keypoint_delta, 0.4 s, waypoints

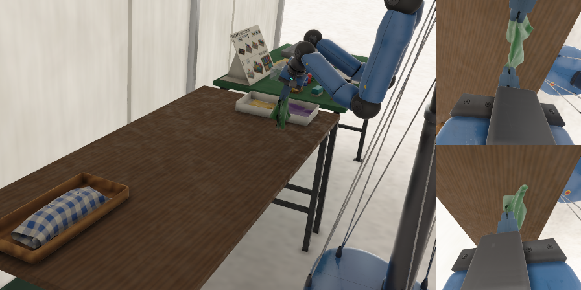R 338 616 2078, -34 94 -6, 91 32 -28, 2. L 308 617 1967, -19 90 38, 91 31 -27, 2. Base. Camera 1632, 3 40 92, 100 -7 0

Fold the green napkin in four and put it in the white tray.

R516503506497497514487496513 L493501514499498506509500508
